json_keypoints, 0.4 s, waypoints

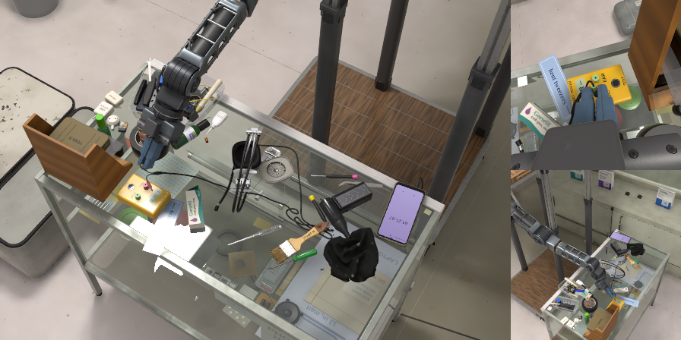R 244 847 122, 6 68 -73, 100 -8 0, 7. Camera -490 1466 1495, 31 -45 -84, -84 -54 -2
{"arm": {"points": [237.5, 765.9, 209.8, 231.2, 848.4, 121.9, 257.6, 846.3, 121.9]}}

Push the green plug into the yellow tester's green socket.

{"arm": {"points": [238.2, 766.6, 210.8, 235.0, 848.7, 122.8, 254.9, 847.2, 122.8]}}
